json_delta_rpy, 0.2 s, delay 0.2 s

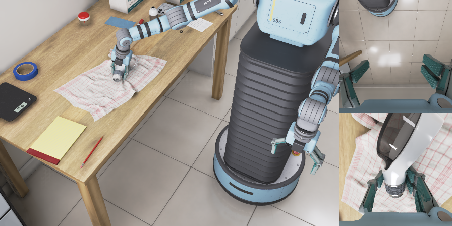R 323 -665 778, -1 -26 -97, -27 93 -24, 52. L 551 213 961, 0 0 -100, 0 100 0, 120. Camera 1335 249 1946, -57 -36 -74, -51 86 -2

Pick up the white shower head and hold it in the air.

{"right": {"position": {"x": 0.0, "y": -0.4, "z": 8.9}, "rotation": {"roll": 0.5, "pitch": -0.1, "yaw": 0.0}, "grip": 0.34}, "left": {"position": {"x": 0.0, "y": -0.1, "z": 0.0}}}
